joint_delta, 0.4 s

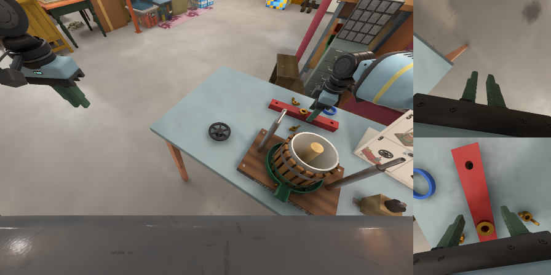R joints 116 46 -98 56 93 -79 -49, 628 -445 801, 0 -1 -100, -86 51 -1, 70. L joints -30 122 64 99 104 -88 32, 515 364 962, 0 1 -100, 7 100 1, 18. Torso joints 360. Base. Head 0 56. Camera 202 0 1249, 56 0 -83, 0 -100 0

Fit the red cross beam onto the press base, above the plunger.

R472489505478497521491500 B500500500 E499500
